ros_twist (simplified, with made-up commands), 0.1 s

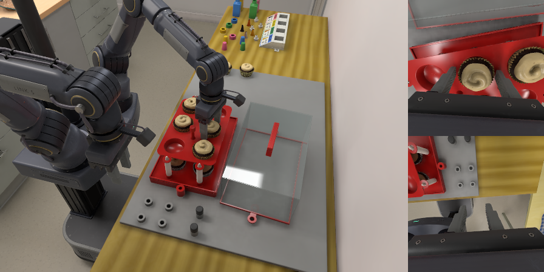R 381 -327 263, 0 1 -100, 0 -100 -1, 36. L 512 -12 134, 0 0 -100, -27 -96 0, 75. Base. Camera 665 -670 800, -18 67 -72, 97 26 0

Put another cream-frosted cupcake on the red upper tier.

right_twist: {linear: {x: 0.000, y: 0.000, z: 0.000}, angular: {x: 0.00, y: 0.00, z: 0.00}}
right_gripper: {position: 0.036}
left_twist: {linear: {x: 0.005, y: 0.018, z: 0.130}, angular: {x: 0.00, y: 0.00, z: 0.00}}
left_gripper: {position: 0.075}
cmd_vel: {linear: {x: 0.000, y: 0.000}, angular: {z: 0.00}}
